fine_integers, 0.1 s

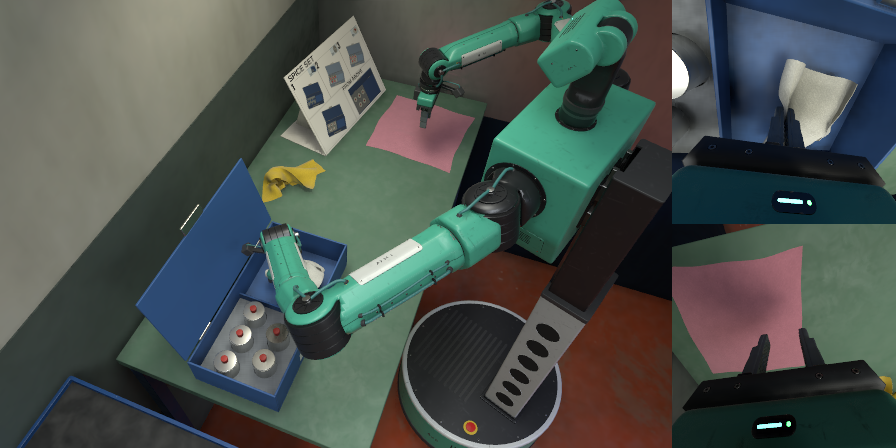R 529 -236 999, -1 0 -100, -34 94 0, 42. L 477 449 907, 3 -11 -99, 34 -93 12, 3. Base. Camera -140 946 2135, 42 -46 -78, -75 -66 -1
52926,-23555,99889,5409,-30882,58,4153,47733,44893,90743,29804,5270,222,283,0,0,0

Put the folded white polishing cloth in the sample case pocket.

52938,-23566,99852,5411,-30883,34,4153,47477,45527,89627,29748,5259,210,34,0,-1,2
